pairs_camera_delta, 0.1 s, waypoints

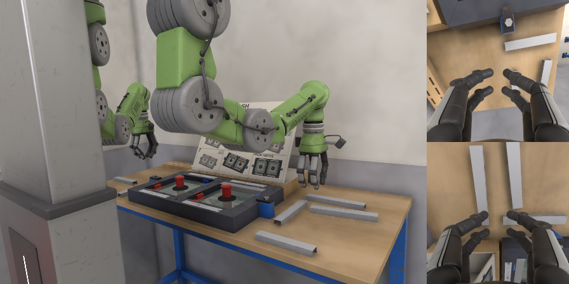R 299 119 888, 5 99 16, -64 16 -76, 31, tips 19 -24 147, 18 23 147, -18 24 147, -18 -23 147. L -284 54 1232, 7 98 16, -78 15 -60, 15, tips 18 16 147, 18 -15 147, -18 -16 147, -18 15 146. Base. Camera 351, -7 -99 -16

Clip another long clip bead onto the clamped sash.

R: position x=+52 y=+3 z=-2 rotation rx=-0.1 ry=-0.1 rz=-0.6 grip=+1 thumb thumb_x=+0 thumb_y=+0 thumb_z=+0 index index_x=+0 index_y=+0 index_z=+0 middle middle_x=+0 middle_y=+0 middle_z=+0 ring ring_x=+0 ring_y=+0 ring_z=+0 | L: position x=+0 y=+0 z=+1 thumb thumb_x=+0 thumb_y=-1 thumb_z=+0 index index_x=+0 index_y=+1 index_z=+0 middle middle_x=+0 middle_y=+0 middle_z=+0 ring ring_x=+0 ring_y=-1 ring_z=+0 | base forward=+0 left=+0 turn_left=+0.0
